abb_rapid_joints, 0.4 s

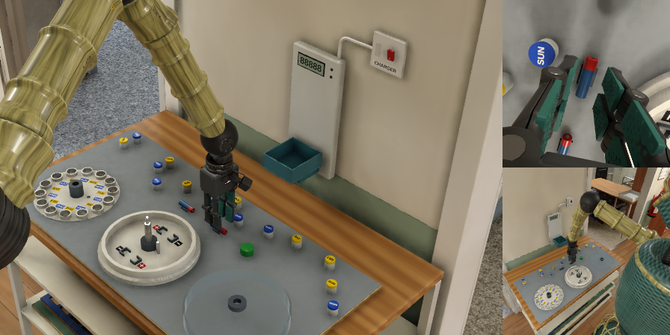R joints 118 -17 -8 99 -139 25 72, 737 -148 60, 0 1 -100, -99 15 0, 28. Torso joints 703. Base. Camera -396 -1066 1243, 66 48 -58, 60 -80 2
MoveAbsJ [118.4,-17.4,-8.4,98.9,-139.2,24.7,71.9], vmax, fine, tool0;
g_MoveTo 28.1;
Set_torso [703.2];
Set_base [0.0,0.0,0.0];

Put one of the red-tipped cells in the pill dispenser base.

MoveAbsJ [116.0,-17.3,-8.5,97.7,-138.3,23.5,71.2], vmax, fine, tool0;
Set_base [0.3,0.0,0.0];
